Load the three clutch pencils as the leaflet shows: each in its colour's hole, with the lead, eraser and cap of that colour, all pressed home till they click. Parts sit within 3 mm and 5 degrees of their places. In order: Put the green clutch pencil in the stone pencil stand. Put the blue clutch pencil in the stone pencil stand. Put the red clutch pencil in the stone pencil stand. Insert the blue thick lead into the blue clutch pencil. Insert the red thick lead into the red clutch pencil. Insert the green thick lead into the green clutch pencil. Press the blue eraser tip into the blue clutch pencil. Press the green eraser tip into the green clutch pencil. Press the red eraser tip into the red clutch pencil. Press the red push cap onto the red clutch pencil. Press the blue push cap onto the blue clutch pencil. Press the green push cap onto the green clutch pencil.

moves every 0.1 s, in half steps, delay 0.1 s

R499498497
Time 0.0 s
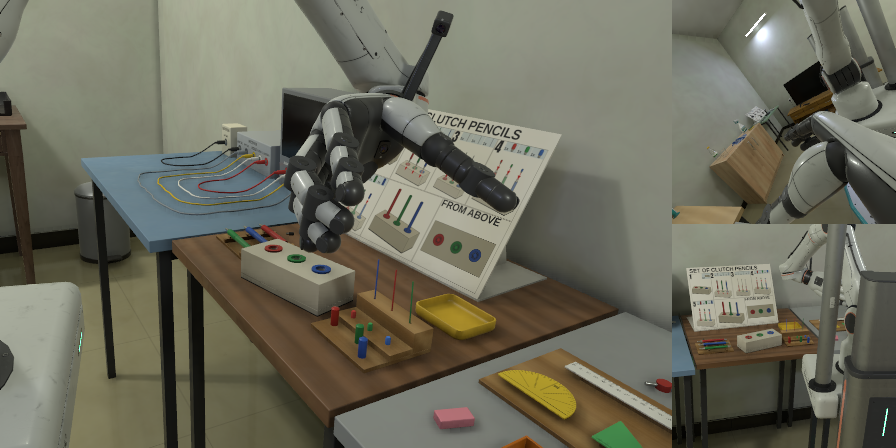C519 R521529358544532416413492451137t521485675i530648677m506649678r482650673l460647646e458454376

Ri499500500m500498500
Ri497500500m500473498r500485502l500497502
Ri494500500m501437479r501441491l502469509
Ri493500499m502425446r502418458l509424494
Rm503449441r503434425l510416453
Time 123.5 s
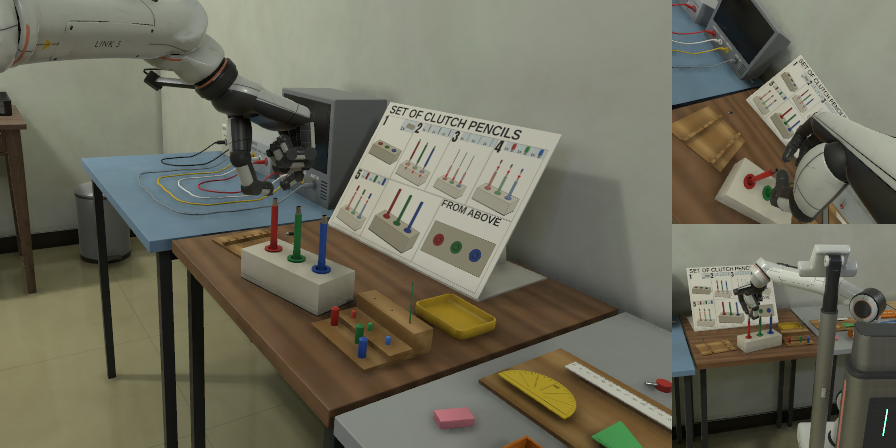C519 R483558462524597494572487568006t524548655i526586656m509564602r486556592l469557583e417511341

R534476465m500499502
R556500443l501499501
R569516429m500499501
R573518424m500499501l500499501
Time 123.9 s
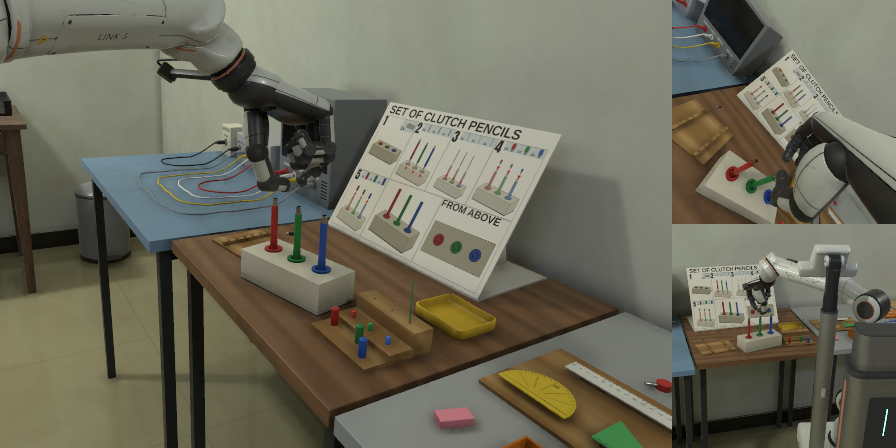C519 R492555453524597494572487568006t524548655i526586656m509563604r486557594l470556584e416511338

R573520424
R573520424
R573520424
R573518424
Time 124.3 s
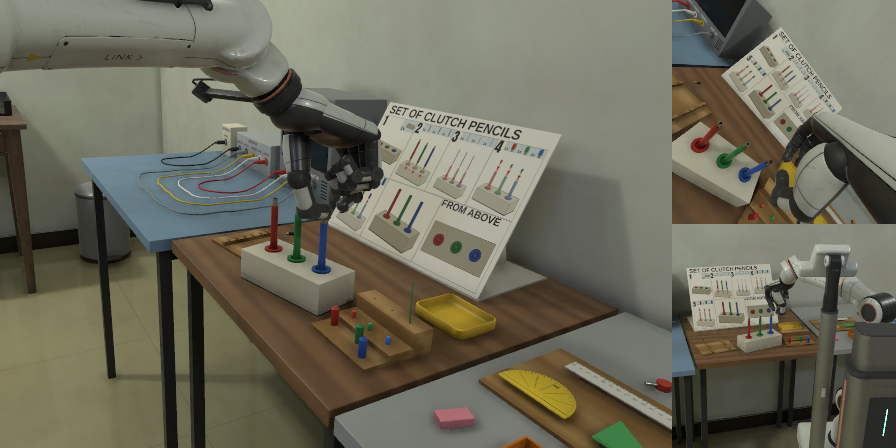C519 R510561435523597494572487569005t524548655i526586656m509562605r486557594l469555584e410512332

R574518422
R570518425
R569518429
R565518434
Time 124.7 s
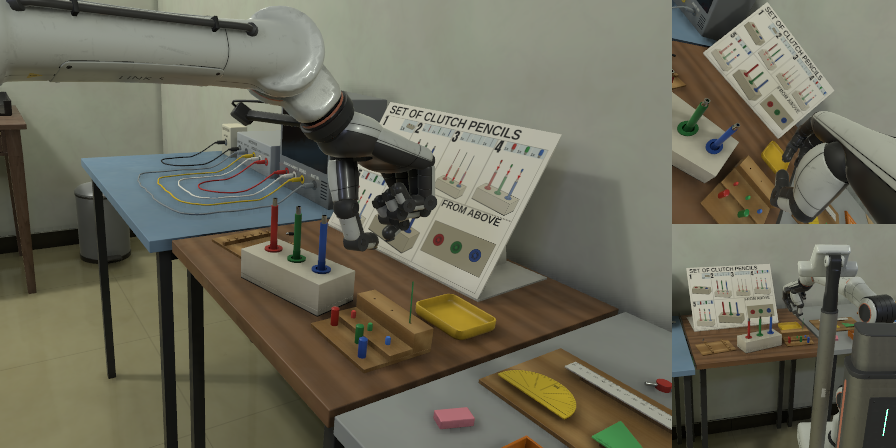C519 R523564421523597494572487568005t524548655i526586656m509562605r486557594l469555584e408512333

R548520448
R528522469
R512522486
R504518495500500500500
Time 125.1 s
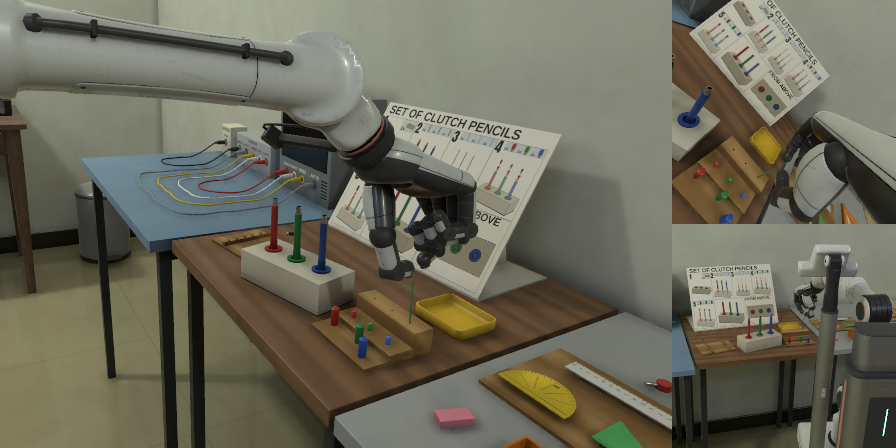C519 R533569411524597494572487568005t524548655i526586656m509562605r486557594l469555584e408511336

R502510496
hold
hold
hold
hold
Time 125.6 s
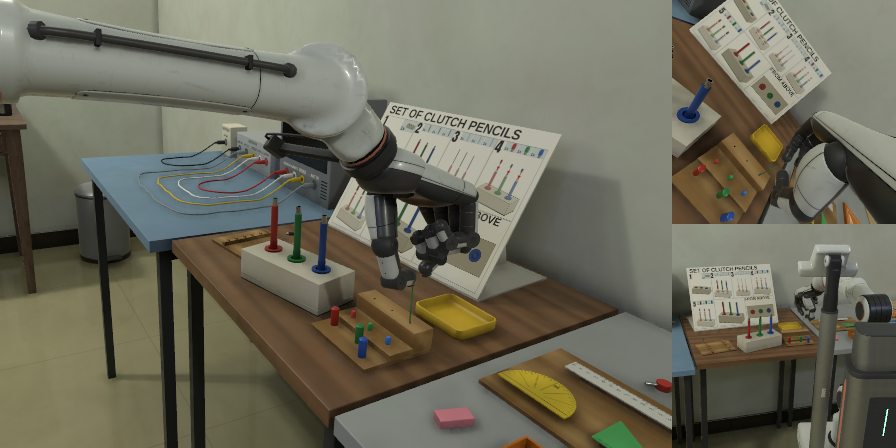C519 R533571411523597494572487568005t524548655i526586656m509562605r486557594l469555584e409511336

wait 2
R498510504
R499522508
R500526506
R499518502
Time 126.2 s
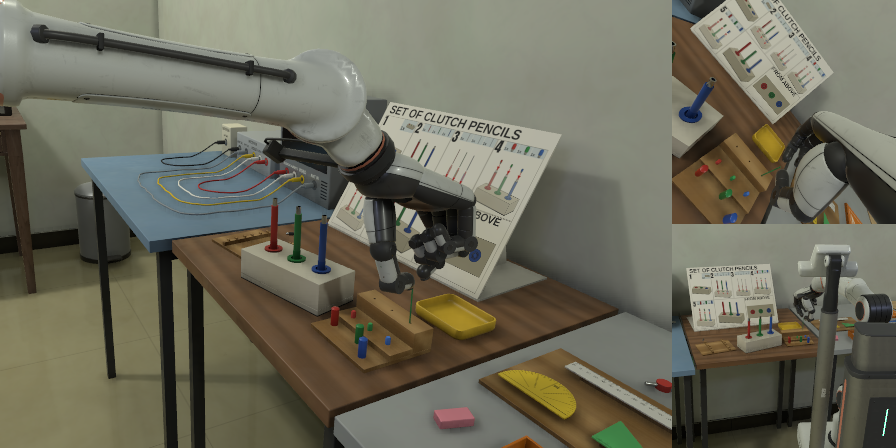C519 R533574412523597494572487568005t524548655i526586656m509562605r486557594l469555584e409511336

R498510499
hold
hold
hold
hold
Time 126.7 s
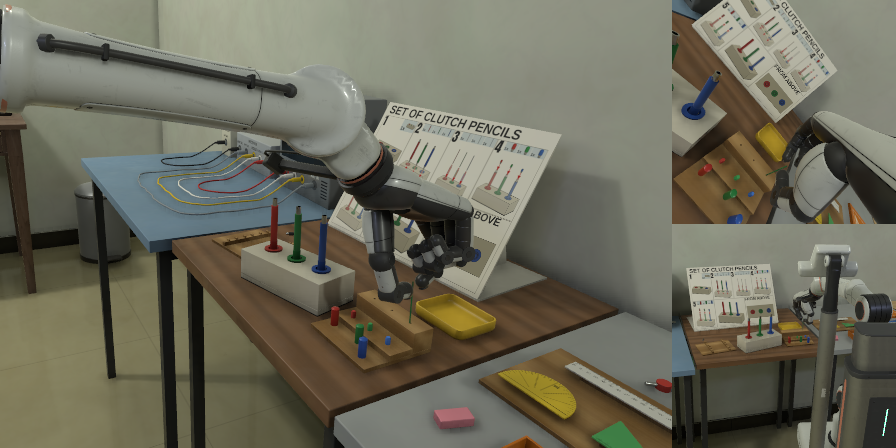C519 R533576412523597494572487568005t524548655i526586656m509562605r486557594l469555584e409511336

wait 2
Rt500505500i500495500
hold
Rt500504500i500495500
Rt500503500i500495500
Rt500503500i501495500
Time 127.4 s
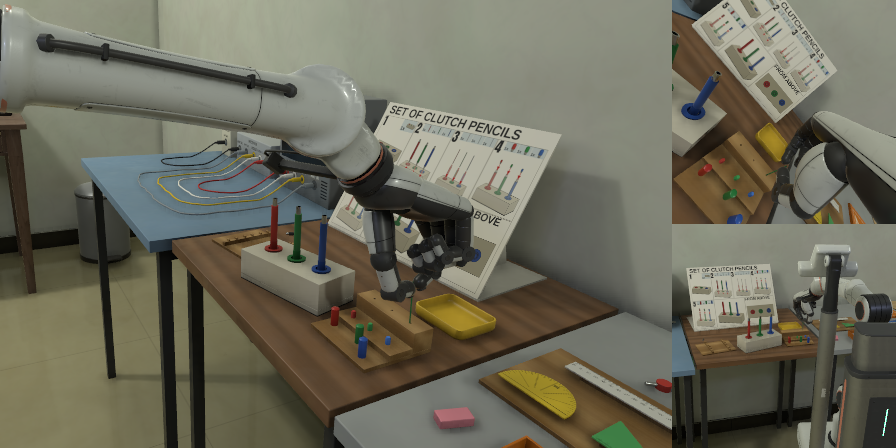C519 R533576412523597494572487568000t524553655i526581657m509562605r486557594l469555584e409511336

Rt500503500i501495500
Rt500504500i501495500
Rt500504500
Rt500501499i500499499
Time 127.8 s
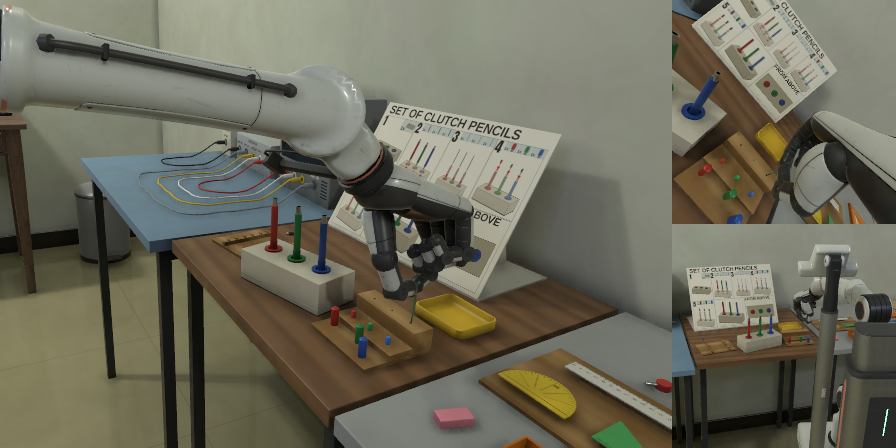C519 R533576412523597494572487568000t524557655i527575657m509562605r486557594l469555584e409511336

Rt500502498i500497498m500500497r500500497l501500498
Rm500500495r500500496l501501496
Rr500500496
Rm500500496r500501496l501501497
